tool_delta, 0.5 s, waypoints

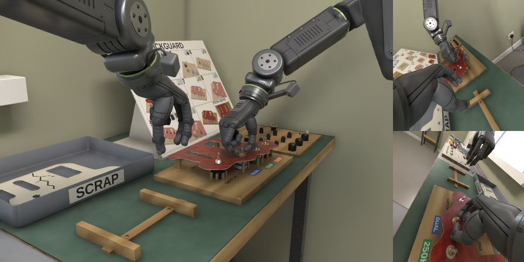R 94 243 698, 7 99 -14, -84 -2 -54, 5, tips 14 26 90, 15 52 91, 6 36 61, -8 34 54, -18 33 49. L -38 164 531, 0 100 0, -52 0 -85, 40, tips 13 -13 104, 20 -66 105, 6 -65 105, -8 -34 56, -18 -33 50. Base. Camera 273, 0 26 96, 100 -1 0

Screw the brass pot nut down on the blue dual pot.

R501502501518502381502t501499501i500501500m500500501r500500501l501500501 L499500500500500500499t500500500i500501500m500499500r499500500l500500500
